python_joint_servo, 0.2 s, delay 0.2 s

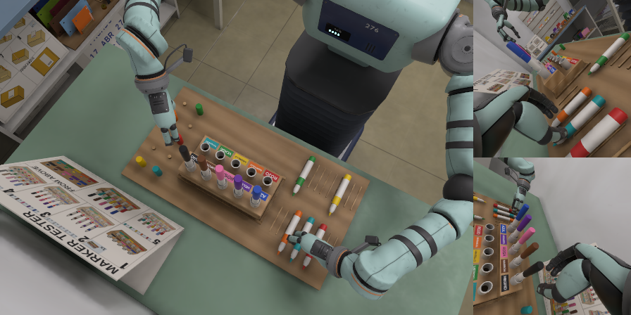R joints 77 69 -38 98 117 -90 29, 569 -217 243, 0 0 -100, 74 68 0, 24, tips 13 21 104, 18 58 106, 4 57 105. L joints 66 47 -41 69 133 -87 -39, 597 158 62, 1 -17 -98, -5 98 -17, 27, tips 12 -19 105, 17 -59 105, 3 -59 105. Torso joints 186. Base. Camera 747 77 922, -28 -20 -94, -54 84 -2
right.servo_j([1.345, 1.212, -0.655, 1.706, 2.041, -1.573, 0.509])
right.gripper.move(0.024)
right.move_thumb(0.013, 0.021, 0.104)
right.move_index(0.018, 0.058, 0.106)
right.move_middle(0.004, 0.057, 0.105)
left.servo_j([1.154, 0.816, -0.712, 1.198, 2.314, -1.512, -0.687])
left.gripper.move(0.027)
left.move_thumb(0.012, -0.019, 0.105)
left.move_index(0.017, -0.059, 0.105)
left.move_middle(0.003, -0.059, 0.105)
torso.move(0.186)
base.move(0.000, 0.000, 0.000)

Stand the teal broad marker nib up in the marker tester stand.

right.servo_j([1.056, 1.448, -0.494, 1.777, 2.174, -1.461, 0.233])
right.gripper.move(0.030)
right.move_thumb(0.013, 0.019, 0.104)
right.move_index(0.017, 0.060, 0.106)
right.move_middle(0.004, 0.061, 0.105)
left.servo_j([1.147, 0.806, -0.712, 1.187, 2.304, -1.505, -0.701])
left.gripper.move(0.026)
